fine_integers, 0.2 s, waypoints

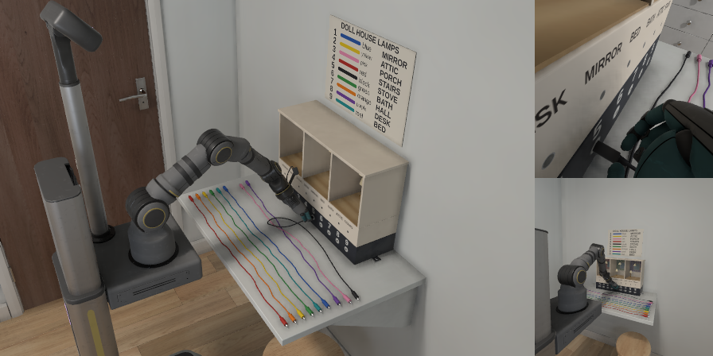R 616 28 40, 48 16 -86, 1 -98 -18, 8, tips 15 25 90, 15 54 91, 5 36 62. Base. Camera -234 -1272 1189, 40 74 -54, 88 -47 0
61642,2787,3995,-28755,534,-7359,791,1456,2467,9005,1508,5401,9121,506,3635,6238,0,0,0

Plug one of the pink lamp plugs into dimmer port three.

58472,5084,5935,-28512,-1903,-7548,808,1441,2449,9007,1506,5403,9125,504,3664,6219,1,17,-2
